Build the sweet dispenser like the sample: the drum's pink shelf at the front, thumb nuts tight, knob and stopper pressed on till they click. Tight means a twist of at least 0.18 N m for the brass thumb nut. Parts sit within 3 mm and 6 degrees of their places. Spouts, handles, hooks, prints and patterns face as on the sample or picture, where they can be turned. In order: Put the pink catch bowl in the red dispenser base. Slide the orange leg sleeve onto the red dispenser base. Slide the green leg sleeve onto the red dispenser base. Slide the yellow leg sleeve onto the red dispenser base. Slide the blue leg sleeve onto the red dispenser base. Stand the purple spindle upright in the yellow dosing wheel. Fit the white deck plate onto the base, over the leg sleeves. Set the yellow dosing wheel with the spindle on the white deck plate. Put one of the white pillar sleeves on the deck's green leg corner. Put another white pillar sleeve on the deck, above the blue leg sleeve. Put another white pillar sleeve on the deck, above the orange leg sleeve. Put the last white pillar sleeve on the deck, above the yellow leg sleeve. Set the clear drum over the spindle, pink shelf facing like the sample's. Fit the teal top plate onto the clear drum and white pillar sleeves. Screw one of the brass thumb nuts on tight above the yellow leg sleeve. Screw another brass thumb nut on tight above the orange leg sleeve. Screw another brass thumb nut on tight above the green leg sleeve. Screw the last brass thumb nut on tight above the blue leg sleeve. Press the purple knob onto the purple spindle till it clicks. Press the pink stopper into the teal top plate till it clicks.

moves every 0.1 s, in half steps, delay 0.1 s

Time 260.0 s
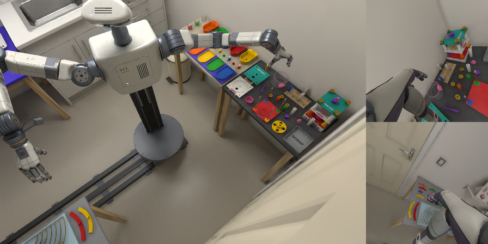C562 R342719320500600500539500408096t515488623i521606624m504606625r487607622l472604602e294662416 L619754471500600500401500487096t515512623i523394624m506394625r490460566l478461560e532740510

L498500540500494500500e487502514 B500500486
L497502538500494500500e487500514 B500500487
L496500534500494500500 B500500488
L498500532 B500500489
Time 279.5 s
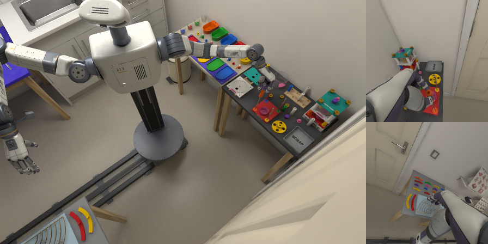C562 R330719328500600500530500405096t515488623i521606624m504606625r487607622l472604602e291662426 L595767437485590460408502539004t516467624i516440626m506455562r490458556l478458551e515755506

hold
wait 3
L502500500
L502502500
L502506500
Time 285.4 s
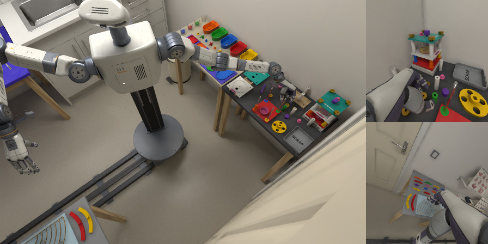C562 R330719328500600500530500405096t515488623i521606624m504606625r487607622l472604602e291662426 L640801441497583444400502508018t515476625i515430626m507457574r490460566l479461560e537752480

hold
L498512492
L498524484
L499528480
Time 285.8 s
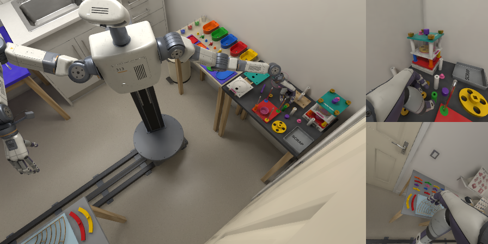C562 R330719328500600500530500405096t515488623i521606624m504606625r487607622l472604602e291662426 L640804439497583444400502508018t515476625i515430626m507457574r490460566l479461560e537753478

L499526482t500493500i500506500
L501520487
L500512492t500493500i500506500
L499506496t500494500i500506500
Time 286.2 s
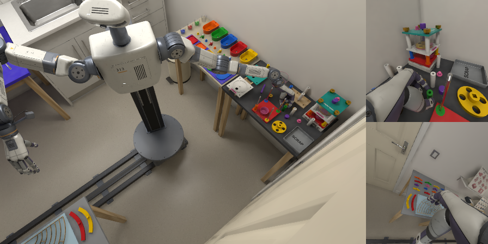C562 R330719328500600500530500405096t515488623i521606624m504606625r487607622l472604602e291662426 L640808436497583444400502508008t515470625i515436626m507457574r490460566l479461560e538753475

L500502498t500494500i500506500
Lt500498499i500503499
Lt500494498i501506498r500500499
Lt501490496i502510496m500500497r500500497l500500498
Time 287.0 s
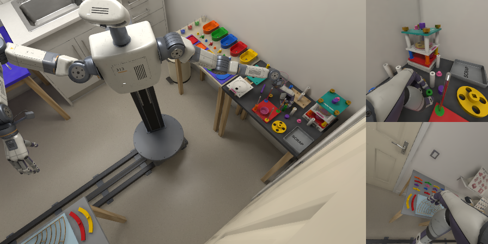C562 R330719328500600500530500405096t515488623i521606624m504606625r487607622l472604602e291662426 L640807436497583444400502508004t515467624i516440625m507456570r490460562l479461556e537753476

L500434500500504500500m500500497r500500497l500500498
L500414500500510500500m500500497r500500497l500500498
L502400500500512500500
L502396500498514500500m500500497r500499497l500499498
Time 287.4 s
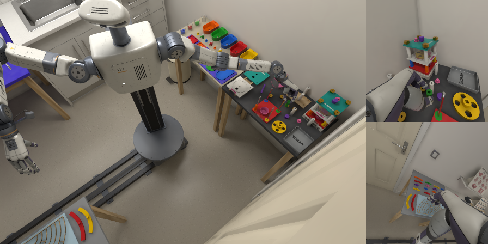C562 R330719328500600500530500405096t515488623i521606624m504606625r487607622l472604602e291662426 L640786436494583445401503515004t515467624i516440625m507456566r490460559l479460553e538750482

L502392500498514500500
L498396499500516500500m500500497l500499498
L477416491500520500500
L459444484500524500500m500499498r500499499l500499499
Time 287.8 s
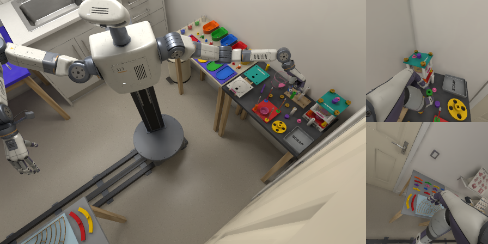C562 R330719328500600500530500405096t515488623i521606624m504606625r487607622l472604602e291662426 L638767435488583445403503526004t515467624i516439625m507456563r490459557l478459551e542743486

L457480484500522500500e494500516
L466502488499518502500
L482508494499510502500
hold
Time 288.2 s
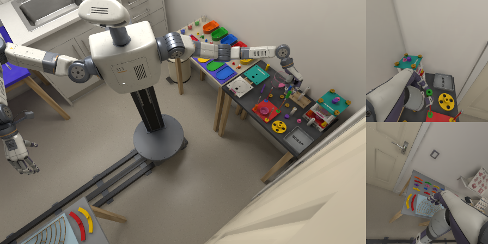C562 R330719328500600500530500405096t515488623i521606624m504606625r487607622l472604602e291662426 L630765433480583447408502538004t515467624i516439625m507455562r490458556l478458551e540744488

hold
L500500500
hold
L500504500
L500506500502500500500
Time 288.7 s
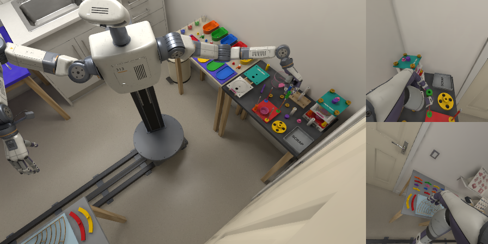C562 R330719328500600500530500405096t515488623i521606624m504606625r487607622l472604602e291662426 L630766433480583447408502538004t515467624i516439625m507455562r490458556l478458551e540744488

L500510500
L500510500
L500512500
L500512500
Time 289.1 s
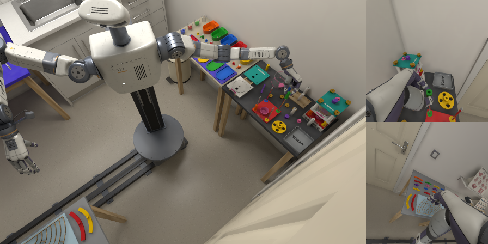C562 R330719328500600500530500405096t515488623i521606624m504606625r487607622l472604602e291662426 L630768433480583448408502538004t515467624i516439625m507455562r490458556l478458551e540744487

L500512500
L500510500
L500506500
hold
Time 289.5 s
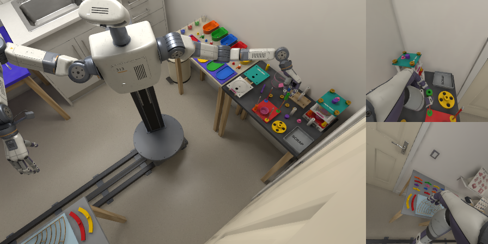C562 R330719328500600500530500405096t515488623i521606624m504606625r487607622l472604602e291662426 L630770433480583448408502538004t515467624i516439625m507455562r490458556l478458551e540745487

hold
L500504500
L500518500
L500534500
L500548500
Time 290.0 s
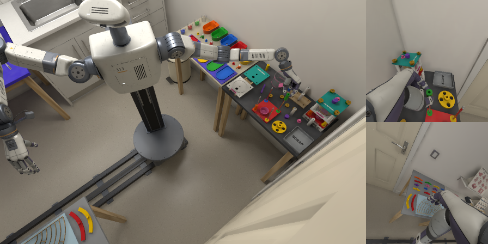C562 R330719328500600500530500405096t515488623i521606624m504606625r487607622l472604602e291662426 L630773433480583448408502538004t515467624i516439625m507455562r490458556l478458551e539746486

L502558501
L502562500
L500566500
L500564500
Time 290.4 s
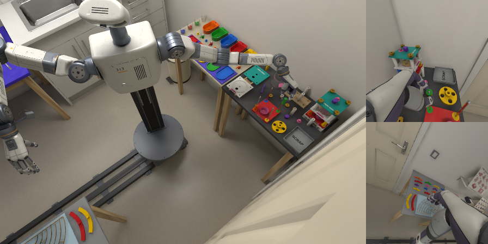C562 R330719328500600500530500405096t515488623i521606624m504606625r487607622l472604602e291662426 L631787433480583448408502538004t515467624i516439625m507455562r490458556l478458551e538749483

L500564500
L500562500
L500556500
L500540500
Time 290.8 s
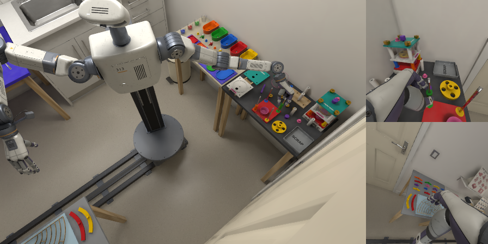C562 R330719328500600500530500405096t515488623i521606624m504606625r487607622l472604602e291662426 L631799433480583448408502538004t515467624i516439625m507455562r490458556l478458551e538751478

L500526500t500491498i501508498r500499500
L500514502t500497499i500503499
L500506500t500501500i500499500r500501500
Lt500503500i500497500r500501500
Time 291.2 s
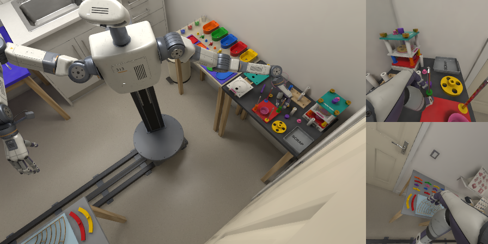C562 R330719328500600500530500405096t515488623i521606624m504606625r487607622l472604602e291662426 L631804433480583448408502538005t515468625i515439625m507455562r490457556l478458551e539751476

Lt500505500i500495500
Lt500507500i500493500m500501505r500500503l500501504
Lt500505500i500496500m500501506r500501503l500501503
Lm499500507r500501507l501502506
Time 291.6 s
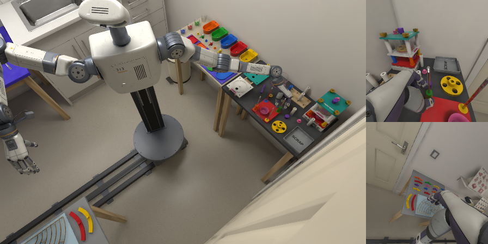C562 R330719328500600500530500405096t515488623i521606624m504606625r487607622l472604602e291662426 L631804433480583448408502538015t515474625i515432625m507456566r491459559l478459554e539751476

Lm499500506l500501503
L500486500m500500502l500500503
L500466500m500500502r500500502l500500502
L500440500m500500502r500500502
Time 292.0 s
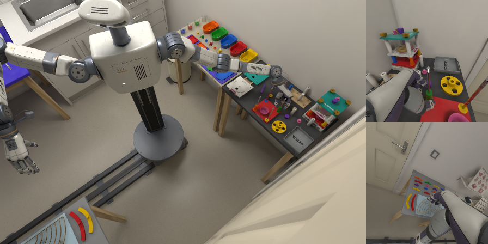C562 R330719328500600500530500405096t515488623i521606624m504606625r487607622l472604602e291662426 L631802433480583448408502538016t515475625i516432625m506456571r491459564l478460557e538751478

L500420502
L498406500m500500502l501500501
L498402500t500501500i499499500
L498408509498494500500
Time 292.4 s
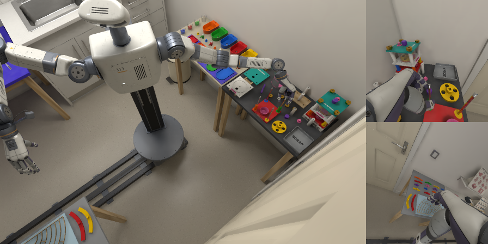C562 R330719328500600500530500405096t515488623i521606624m504606625r487607622l472604602e291662426 L630784433481583448408502538016t515475625i515432625m506457573r491460565l479461559e538749485

L499422519498486500500m500500501
L493462539500476500500
L492502560500468500500
L490524575498464500500
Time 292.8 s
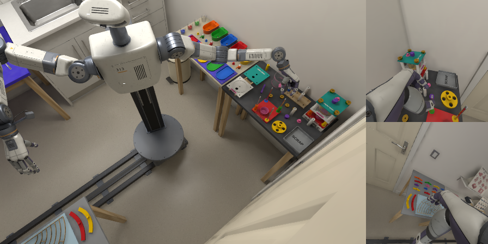C562 R330719328500600500530500405096t515488623i521606624m504606625r487607622l472604602e291662426 L630772439488583446403503525017t515476625i515431625m506457574r491460565l479460559e533750492

L490526577500464500500
L492528574500464500500
L491528572500464500500
L489528573500464500500
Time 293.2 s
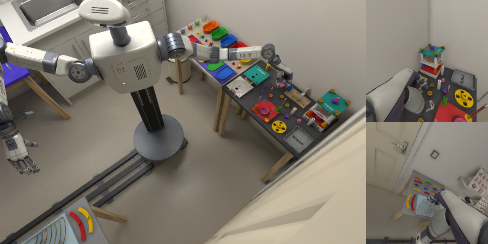C562 R330719328500600500530500405096t515488623i521606624m504606625r487607622l472604602e291662426 L628778457505583444400503494017t515476625i515431625m506457574r491460565l479460559e522757497

L491526570500464500500
L491526572500464500500
L491526572500464500500
L491528570500464500500
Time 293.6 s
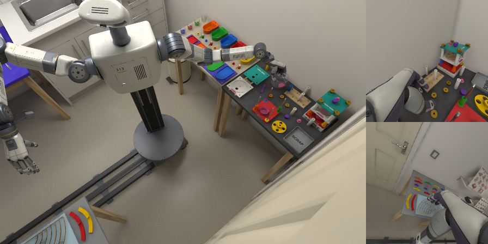C562 R330719328500600500530500405096t515488623i521606624m504606625r487607622l472604602e291662426 L627784473520583447405503468017t515476625i515431625m506457574r491460565l479460559e513762498

L491528570500464500500
L491526570500464500500
L491526570502464500500
L491526572502462500500
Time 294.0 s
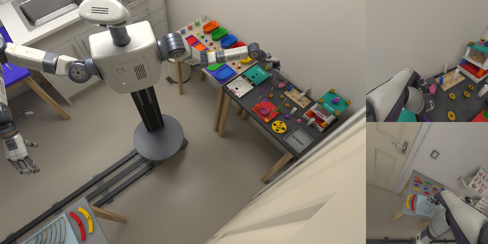C562 R330719328500600500530500405096t515488623i521606624m504606625r487607622l472604602e291662426 L626789487532582453416503446017t515476625i515431625m506457574r491460565l479460559e507766496

L491526570500464500500
L491526570500464500500
L493526570500464500500
L492528568500464500500e502508483
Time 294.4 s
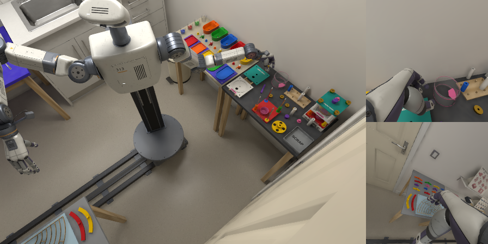C562 R330719328500600500530500405096t515488623i521606624m504606625r487607622l472604602e291662426 L624795505545582465436503423017t515476625i515431625m506457574r491460565l479460559e505770491

L492526566500464500500
L493522562500468502500
L496520550500474502500
L497514536502480500500
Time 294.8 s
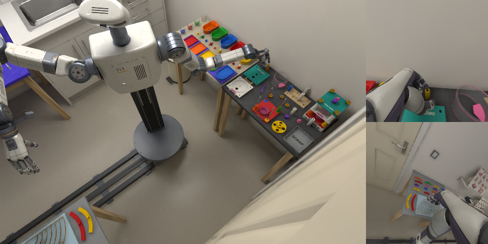C562 R330719328500600500530500405096t515488623i521606624m504606625r487607622l472604602e291662426 L623800519551583476456502410017t515476625i515431625m506457574r491460565l479460559e507770488

L497508521502486500500
L499504511
hold
hold
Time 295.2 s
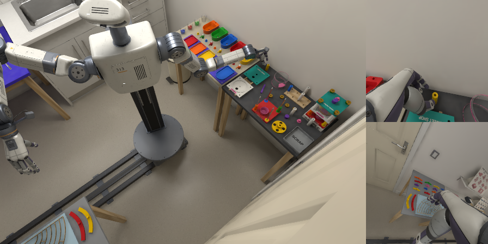C562 R330719328500600500530500405096t515488623i521606624m504606625r487607622l472604602e291662426 L623801522553583480461503408017t515476625i515431625m506457574r491460565l479460559e508771487

hold
hold
L507510496
L515520492
L518526491
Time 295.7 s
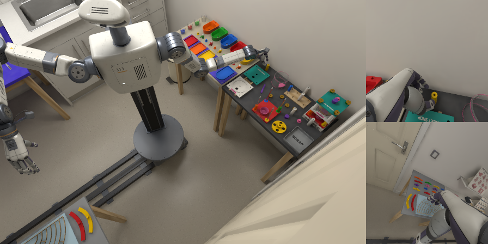C562 R330719328500600500530500405096t515488623i521606624m504606625r487607622l472604602e291662426 L624804521553583480461503408017t515476625i515431625m506457574r491459565l479460559e509770486

L518524491t500494500i500505500
L513520495
L508512498t500494500i500505500
Lt500495500i501505500
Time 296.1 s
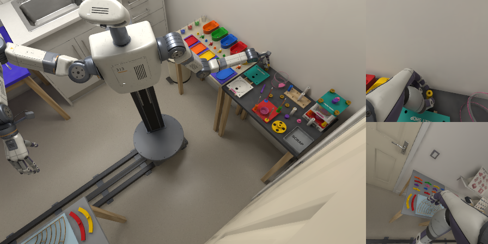C562 R330719328500600500530500405096t515488623i521606624m504606625r487607622l472604602e291662426 L627808520553583480461503408009t515470625i515435625m506457574r491460565l479460559e512769484

L502502500t500495500i501505500
Lt500495500i501506500
Lt500497499i500503499
Lt501493497i501507497m500500498r499500499l500500499
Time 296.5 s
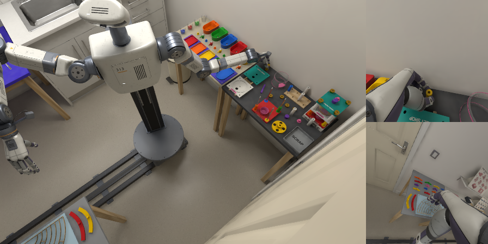C562 R330719328500600500530500405096t515488623i521606624m504606625r487607622l472604602e291662426 L628808520553583480461503408005t515468625i516438626m506457574r491460565l479460559e512769484

Lt501489496i501511496m500500497r499500497l500500497
L500498500t501488496m500500497
L500480498m500500497r500500497
L499460496500502500500t501491497i501508497m500500497r500500497l501499498
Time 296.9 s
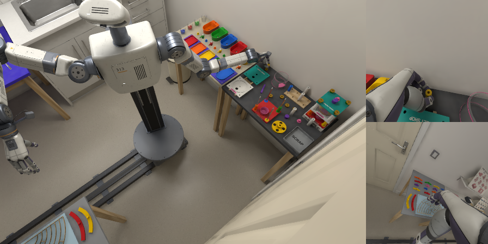C562 R330719328500600500530500405096t515488623i521606624m504606625r487607622l472604602e291662426 L628807520553583480461503408004t515467624i515439625m506456571r490460562l479460556e512769484

L496450476500512500500t501495499i501505499m500500497l501499498
L492446452500524500500t501496499i501504499m500500497r500500497l500500498
L490442436500532500500m500500497r500499498l500500498
L489438431500538500500t501494498i501506498e480496534
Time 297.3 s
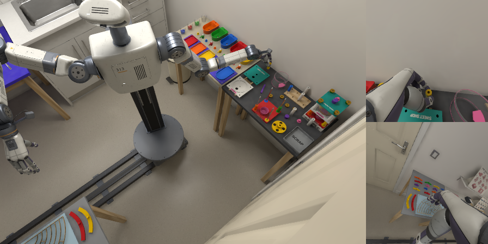C562 R330719328500600500530500405096t515488623i521606624m504606625r487607622l472604602e291662426 L626795511549583473448503415005t515467624i516438625m507456567r490460559l478460554e508770487

L488438429500540500500t501493498i501507498m500500498l500499499e485490537
L490438428498538500500t501492498i501508498m500499498r500499499l500499499e494488533
L492436428498538500500t501491498i501509498m500499498r500499498l500499499
L492436428500538500500t501490497i501510497m500499498l500499499
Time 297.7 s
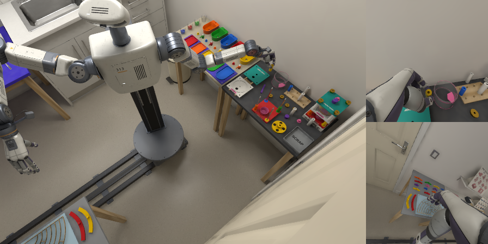C562 R330719328500600500530500405096t515488623i521606624m504606625r487607622l472604602e291662426 L623779493538583459424503436005t515467624i516439625m507455564r490458557l478458552e507768494

L490436428500538500500t501489497i501511496m500500498r500499498l500500499
L490440426498538500500
L491446424498540500500
L490456420500540500500t501490498i502509498
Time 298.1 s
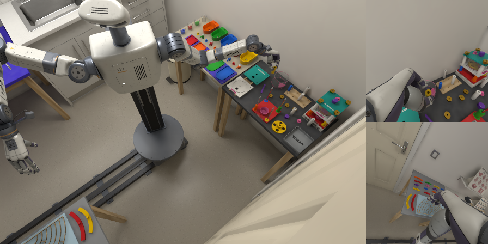C562 R330719328500600500530500405096t515488623i521606624m504606625r487607622l472604602e291662426 L621768478526583450410503457004t515467624i516440625m507455563r490457556l478458551e510764498

L489468416500538500500t501489497i502510497
L490482410500538500500t500490497i501509497
L489492408500536500500t501492498i501508498
L488498404498538500500t501493498i501507498
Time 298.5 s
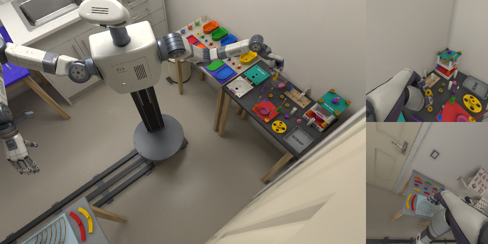C562 R330719328500600500530500405096t515488623i521606624m504606625r487607622l472604602e291662426 L617764459512583446401503483004t515466624i516439625m507455563r490457556l478458551e515761498

L488500402498538500500t501494498i501506498
L488500404500538500500i500506498m500500502r500500501l501500501
L488498404500538500500t501495499i500505499r500500502
L488498404500536500500m500500503l501501502
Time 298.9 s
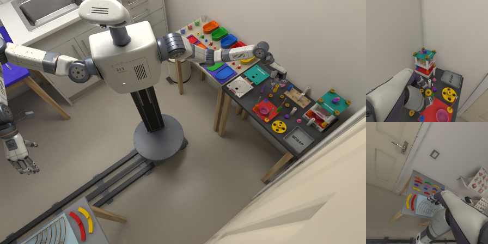C562 R330719328500600500530500405096t515488623i521606624m504606625r487607622l472604602e291662426 L614764435494583445401503516005t515467624i515438626m507455564r490458558l478459552e522759494

L487500408500534500500t501494498i501507498
L489502416500532500500t500493498i501508498m500500501
L493506438498526500500t501491497i502509497m500500499r500500499l500499499
L496510460498518500500t500493498i501507498m500500498
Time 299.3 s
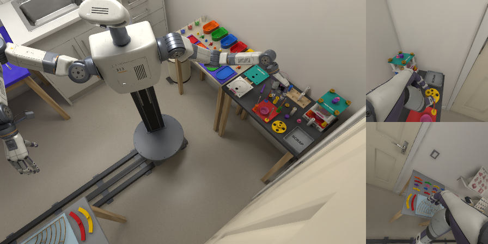C562 R330719328500600500530500405096t515488623i521606624m504606625r487607622l472604602e291662426 L611764420482583447406503535004t515467624i516439625m507455566r490458558l479459553e529756489

L498508482i501506498
Lt500495499i500505499m499500500
Lt501495499m500500502r500500501l500501501
hold
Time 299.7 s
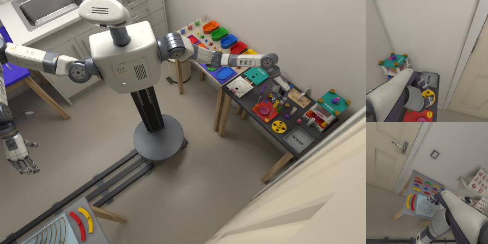C562 R330719328500600500530500405096t515488623i521606624m504606625r487607622l472604602e291662426 L611765417480583447408503538005t515467624i515438626m506455565r490458558l478459552e530756488

Lr500501502
L500504498
L498508499502500500500
L498510499
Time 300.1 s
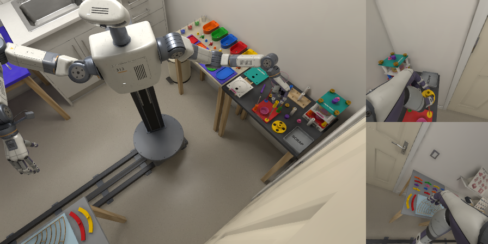C562 R330719328500600500530500405096t515488623i521606624m504606625r487607622l472604602e291662426 L610766417481583448408503538005t515467624i515439626m507455566r490459559l478459553e529756488

L500510498
L500512500
L500512500
L500512500
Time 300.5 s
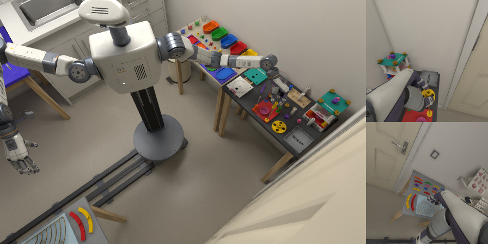C562 R330719328500600500530500405096t515488623i521606624m504606625r487607622l472604602e291662426 L610768417481583448408503538005t515467624i515439626m507455566r490459559l478459553e529757488

L500512500
hold
hold
hold
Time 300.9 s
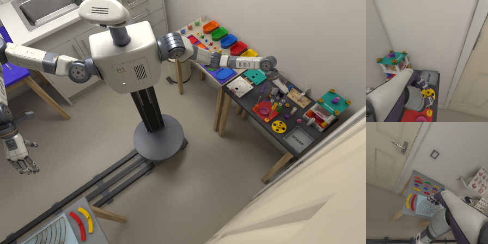C562 R330719328500600500530500405096t515488623i521606624m504606625r487607622l472604602e291662426 L610770417481583448408503538005t515467624i515439626m507455566r490459559l478459553e528757488

L500508500
L500524500
L500542500
L500556500t500495499m500501501l501500501
L500566502i501505499
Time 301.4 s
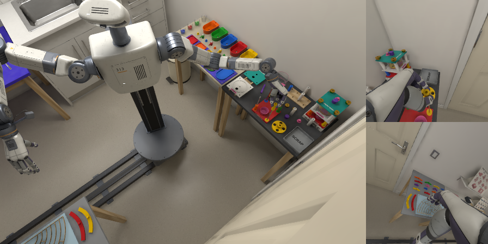C562 R330719328500600500530500405096t515488623i521606624m504606625r487607622l472604602e291662426 L610776417481583448408503538003t516466624i516440625m507455566r490459559l478459553e526760487

L502570501t499494498i501506498r500500499l501500500
L502568501t499493498i501508498m500499498r499499498l500500499
L500566502t499491497i501508497l500499498
L500562502t499490497i501509497m500499497r500499498
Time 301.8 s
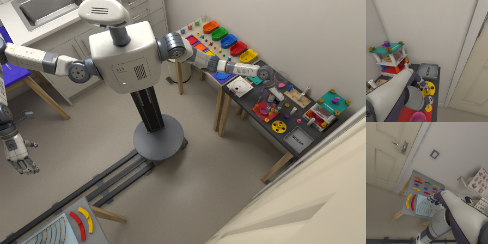C562 R330719328500600500530500405096t515488623i521606624m504606625r487607622l472604602e291662426 L610790416480583448408502539002t517465624i516441625m507456566r490458558l479459553e523763484

L500562502t500489497i502510497r500499498l500499498
L500550502
L500534502
L500520500t500495498i500505498
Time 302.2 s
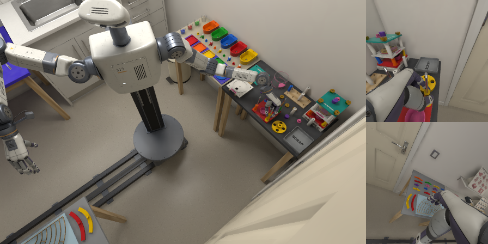C562 R330719328500600500530500405096t515488623i521606624m504606625r487607622l472604602e291662426 L610802416480583448408502538001t516465624i517441625m507455564r490457556l478458551e521765482

L500510500t500500499i499500500r500500501l500500501
L500506500t500502500i499498500
Lt500504500i500496500
Lt500508500i500492499m500500502r500500502l501501502
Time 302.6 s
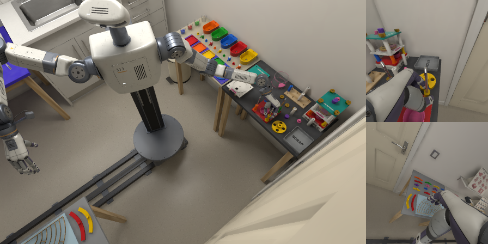C562 R330719328500600500530500405096t515488623i521606624m504606625r487607622l472604602e291662426 L610804416481583448408503538004t516466624i516439626m507455563r490457557l478458552e521765481

Lt499508500m500500504r500502503l500501502
Li499495500m499500505r500501503l501502505
Lm499500506r500503504
L502490500m499500505r500502504l500500503
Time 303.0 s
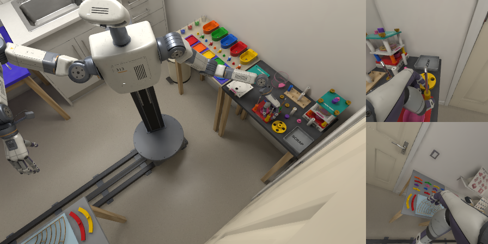C562 R330719328500600500530500405096t515488623i521606624m504606625r487607622l472604602e291662426 L610804416481583448408503538016t516474624i515431625m506455568r490459560l478460556e521765481

L502472500i500501500m500500502l500500502
L500448500i500501500m500500502r500500502l500500502
L498426500m500500502r500500502l501501502
L500410500
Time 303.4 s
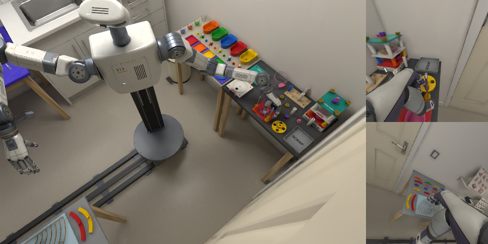C562 R330719328500600500530500405096t515488623i521606624m504606625r487607622l472604602e291662426 L610794416481583448408503538016t515475624i515431625m506456572r490461565l478460559e522764484

L502396500r500499501
L503402503504502499500t500499500i500501500m500501501
L509416510511504493500t500494499i501506499m500501500r500499499l500500499
L515442519520506489500t500499500i500501500m500500501r500500501l501500500
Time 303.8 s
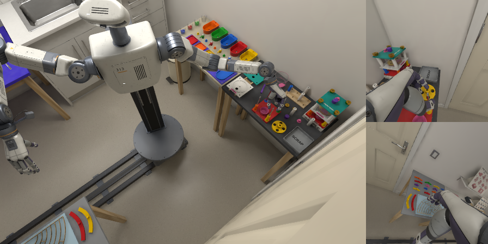C562 R330719328500600500530500405096t515488623i521606624m504606625r487607622l472604602e291662426 L611775417482585450408503539015t515474624i515432625m506456573r490460566l479461560e528757488

L524474531527508483500t500496499i500505499m500500499r500500499l500500499
L533496539530510480500t500501500i499500500m500500501r500500501l500500501
L535506543530510478500t500496499i500504499m500500499r500500499l500500499
L533506541530508478500t499502501i499498501m500500501r500500501l500500501
